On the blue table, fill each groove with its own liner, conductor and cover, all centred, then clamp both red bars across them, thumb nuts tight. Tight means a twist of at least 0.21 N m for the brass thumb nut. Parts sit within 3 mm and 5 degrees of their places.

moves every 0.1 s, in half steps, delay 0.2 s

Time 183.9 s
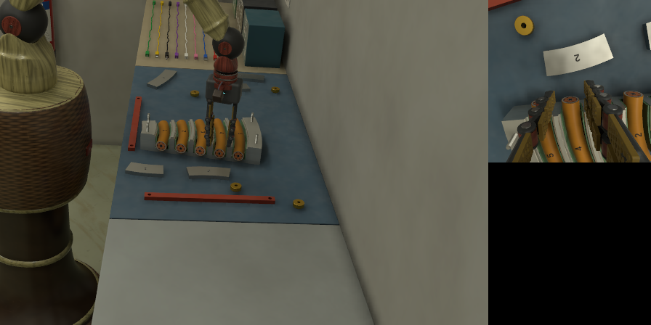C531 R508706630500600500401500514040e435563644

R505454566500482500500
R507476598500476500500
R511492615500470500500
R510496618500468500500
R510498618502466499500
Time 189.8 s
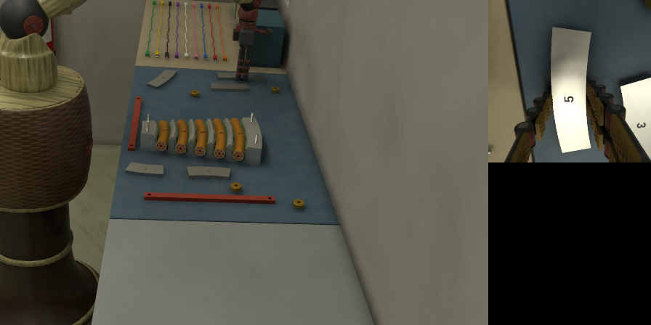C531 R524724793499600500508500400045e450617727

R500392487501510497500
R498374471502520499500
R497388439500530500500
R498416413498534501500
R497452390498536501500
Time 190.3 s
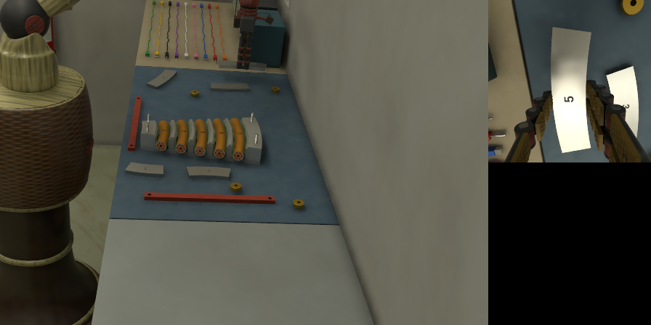C531 R524708790500600500501500400045e447604724

R500470385501538502500
R498484379499540503500
R498486379498542501500
R496488380498542501500
R496490380498542501500
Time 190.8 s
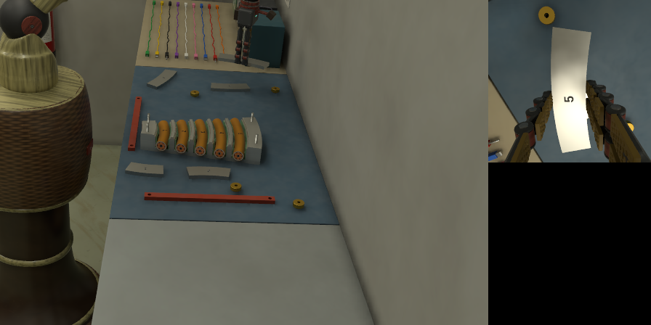C531 R524697765500600501469501405045e444584709

R496490380498544501500
R498490379498544501500
R498490379498544501500
R498492379498544501500
R496492380498544501500
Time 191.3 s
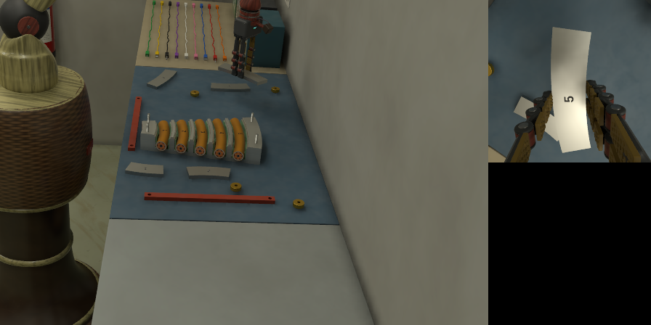C531 R524697734500600501436501423045e442573693

R496490380498542501500
R496492380498540501500
R496492380497540499500
R498492381499538498500
R496492380500538500500
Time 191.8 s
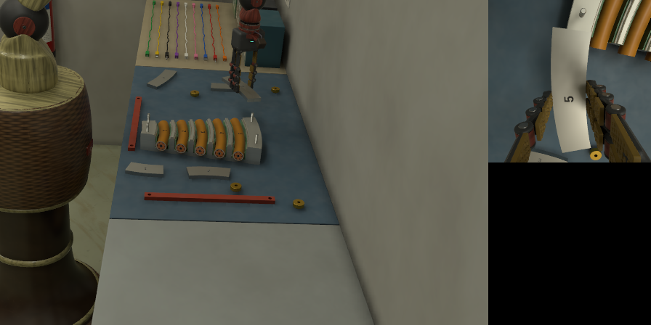C531 R523697704500600500412500453045e440567679

R498494379498536501500
R497496382498532501500
R497506394498524501500
R498518413500516500500
R498530448498508501500
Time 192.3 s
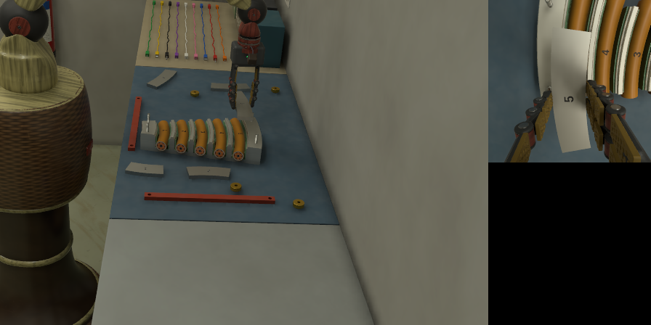C531 R523698674500600500401500483045e439564665

R499534479
R497520499
Re520508501
R498490501
hold
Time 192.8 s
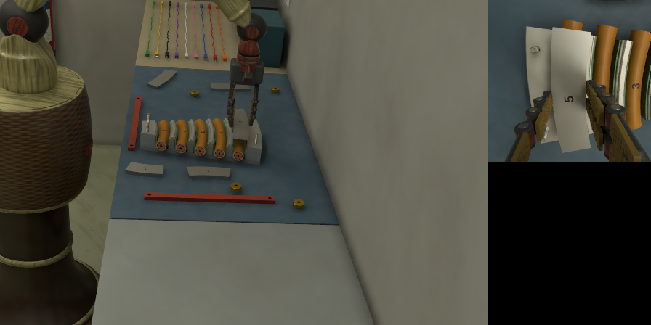C531 R523706662500600499400499491045e443568659

R497494497
hold
hold
R498494501
hold
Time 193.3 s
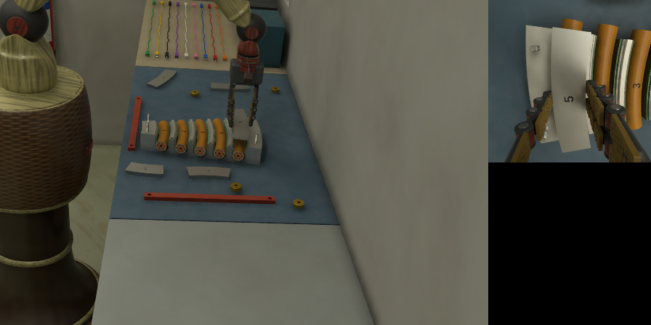C531 R523706662500600499400500491045e443568659

hold
hold
R497504497502500499500
R497514497504500499500
R497520497
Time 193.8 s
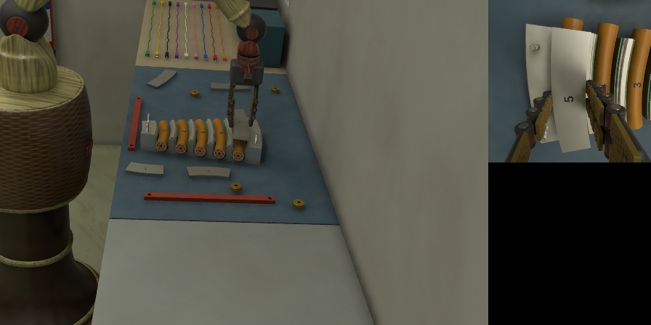C531 R523706662500600500400500491045e443568659

R499514498
R497508499
R497500499
R499494498
hold
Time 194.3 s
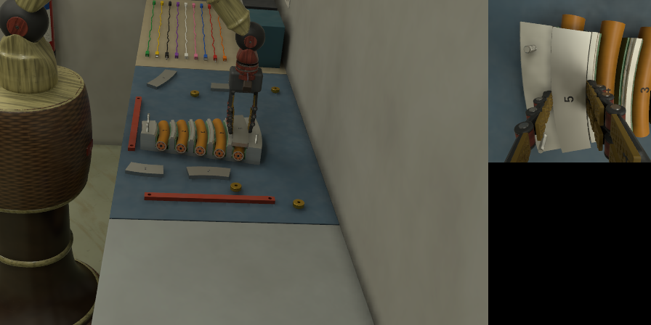C531 R523711662500600501400500491045e445570659

R497496499
R495496498
hold
R497500497500500500510
R497500499500500500506
hold
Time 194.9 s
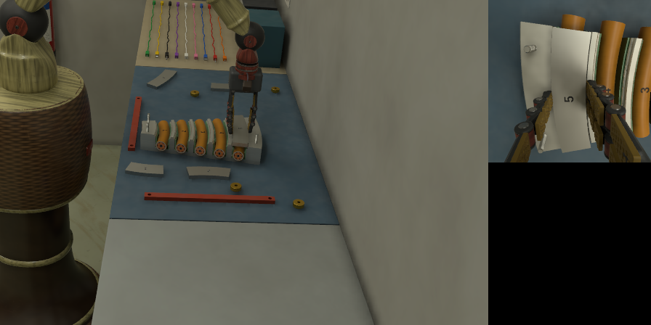C531 R523711662501600501400501491045e445570659

hold
hold
hold
hold
hold
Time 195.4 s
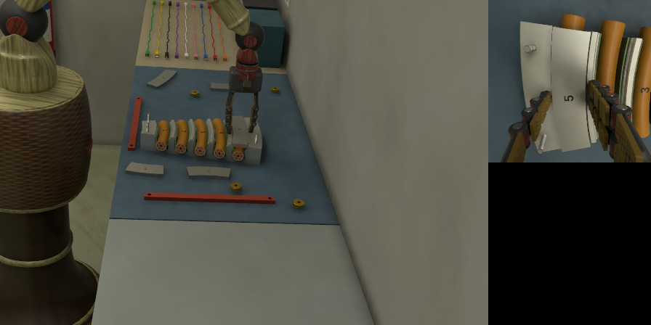C531 R523711662500600500400501491052e446571659

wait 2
R497468497
R494440502500500500508
R481428529502502499500
R457448561501506502500
R445470587500508500500
R440486597500508500500
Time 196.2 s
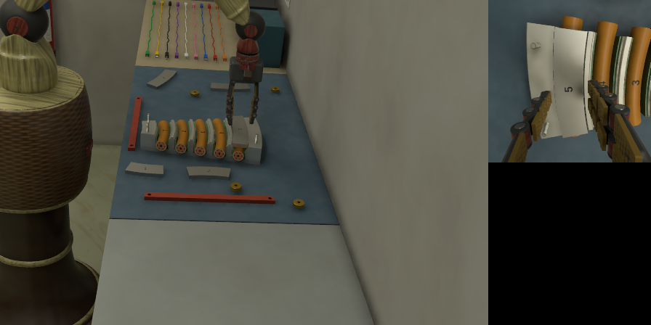C531 R522703664501600501400501491051e441566660

R439494600501508502500
R440496597501510502500
R440496597501510502500
R438498598501510502500
R438496598503510501500
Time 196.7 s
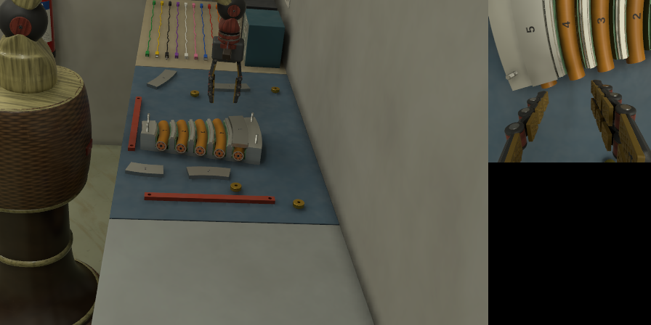C531 R508699688501600500400501499059e431559671

R436498598503512501500
R439496600503512501500
R437498600501512502500
R439496600503510501500
R438498598503510501500
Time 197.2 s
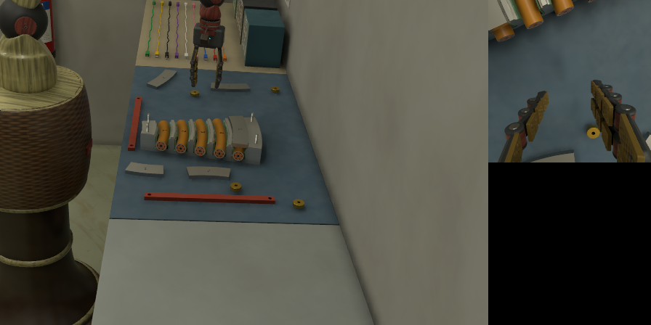C531 R492699714501600500400501509059e423557682

R438496598503512501500
R438496598501512502500
R439496600501510502500
R440496601502510499500
R439498600502510499500
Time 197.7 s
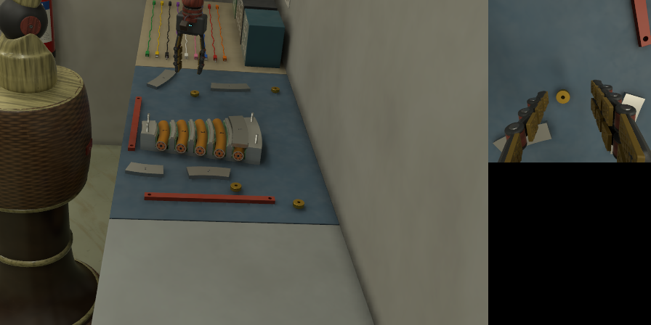C531 R477699739500600500402500519059e416557693

R439500600503510501500
R440512597503508501500
R444530589503508501500
R455554568501506502500
R470570545503504501500
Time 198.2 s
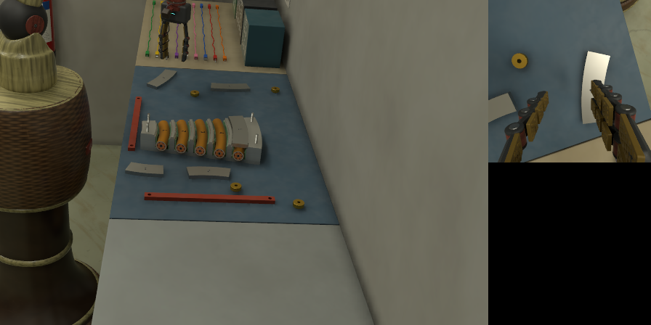C531 R462700765501600500404501527059e411560706

R485570523503502501500
R494554507
R497528499
hold
R497498499
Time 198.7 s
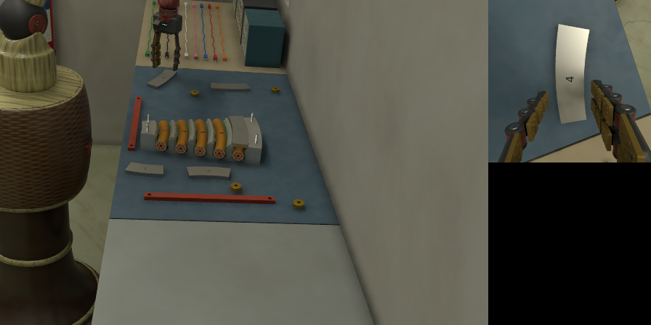C531 R455715776500600500405500530059e413570717

hold
hold
R500516500
R499532498
R497538497
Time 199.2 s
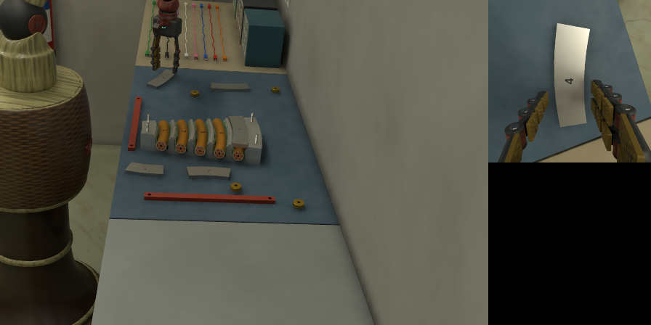C531 R455717776500600500405500530059e413571718

R497524499
R497512499499500498500
hold
hold
R497494499500500500475
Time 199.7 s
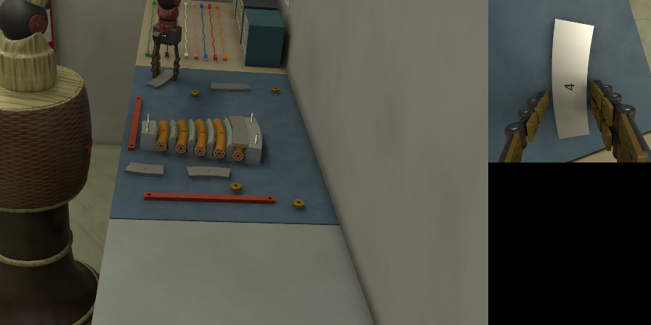C531 R455725776500600500405500530059e415575721

hold
R499496498
hold
hold
hold
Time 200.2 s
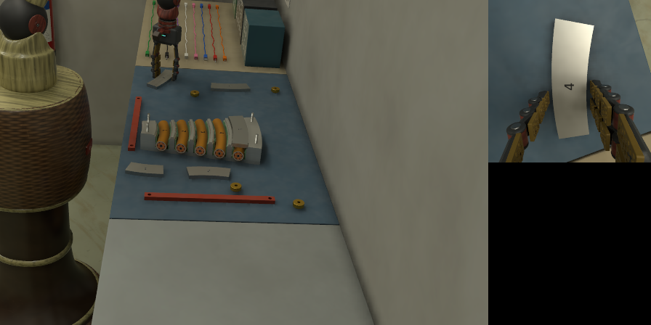C531 R455724776500600500405500530054e415575721

hold
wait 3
R497494497
R497482497
R497466499
R500444500
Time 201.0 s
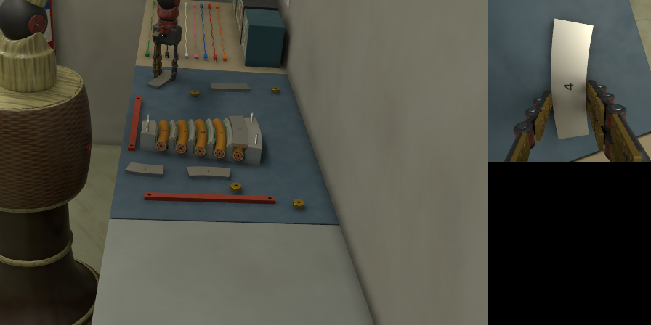C531 R455724776500600500405500530046e415575721

R499430498
R502412493500496500500
R506400483500490500500
R521398460500486500500
R532412437500484500500
